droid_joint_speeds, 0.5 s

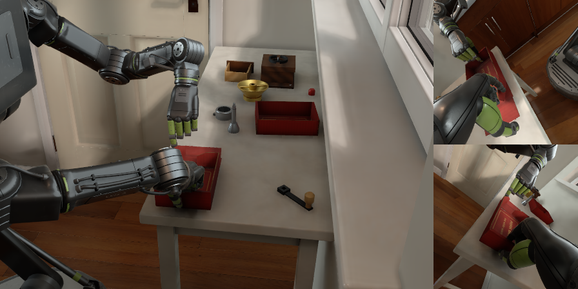R joints 67 34 -83 79 116 -52 -65, 495 -50 21, 1 19 -98, -2 98 19, 0, tips 16 39 123, 16 55 124, 7 46 62, -10 43 56, -22 42 51. L joints 34 36 -27 100 75 -95 -51, 436 190 41, -1 9 -100, -4 99 9, 47, tips 14 -5 123, 15 -89 124, 6 -43 74, -10 -40 66, -22 -39 59. Torso joints 390. Base. Camera 720 -895 663, -14 85 -50, 99 17 0

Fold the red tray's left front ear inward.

[0.00, 0.00, 0.00, 0.00, 0.00, 0.00, 0.00, 1.00, 0.000, 0.000, 0.000, 0.000, 0.000, 0.000, 0.000, 0.000, 0.000, 0.000, 0.000, 0.000, 0.000, 0.000, 0.000, 0.11, -0.23, -0.16, -0.02, -0.15, 0.02, 0.19, 0.51, 0.000, 0.000, 0.000, 0.000, 0.000, 0.000, 0.000, 0.000, 0.000, 0.000, 0.000, 0.000, 0.000, 0.000, 0.000, 0.000, 0.000, 0.000, 0.000]
